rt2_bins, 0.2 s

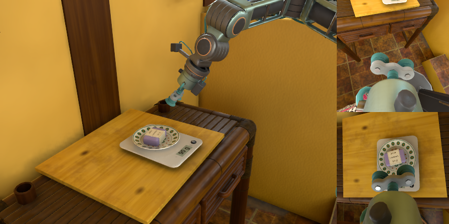R 553 -525 187, 48 -28 -83, -56 -83 -5, 40. L 372 -39 230, 21 -70 -68, -96 -26 -3, 40. Camera 711 265 552, -16 -88 -45, -98 19 -2

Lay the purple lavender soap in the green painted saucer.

1 128 128 128 128 128 128 0 128 128 128 128 128 128 0
